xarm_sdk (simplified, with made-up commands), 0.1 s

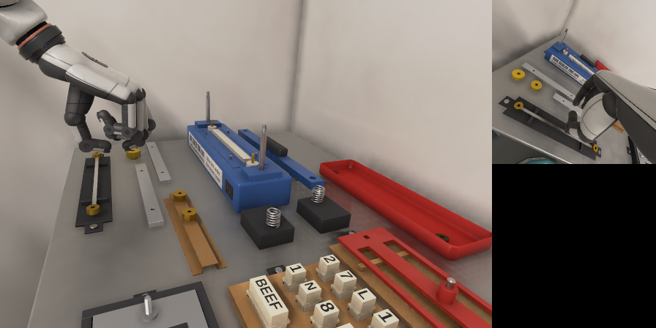R 469 120 59, 2 0 -100, 94 -34 2, 5, tips 25 48 155, 25 86 157, 9 62 105, -14 57 94, -30 55 85. Base. Camera 270 -430 266, 64 67 -38, 73 -68 5
arm.set_servo_cartesian([469.1, 119.9, 58.8, 179.0, -0.3, 69.9])
arm.set_gripper_position(31)
arm.move_thumb(24.6, 47.5, 154.5)
arm.move_index(25.0, 86.2, 157.0)
arm.move_middle(9.0, 61.5, 105.1)
arm.move_ring(-14.0, 57.0, 93.7)
arm.move_little(-30.3, 55.2, 84.7)
base.move(0.0, 0.0, 0.0)

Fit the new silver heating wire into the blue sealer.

arm.set_servo_cartesian([437.9, 131.3, 44.6, 180.1, -0.2, 69.9])
arm.set_gripper_position(33)
arm.move_thumb(24.5, 47.4, 154.3)
arm.move_index(24.7, 86.3, 156.4)
arm.move_middle(8.7, 61.8, 104.5)
arm.move_ring(-14.1, 56.9, 93.6)
arm.move_little(-29.9, 55.1, 84.7)
base.move(-0.2, 0.0, 0.0)
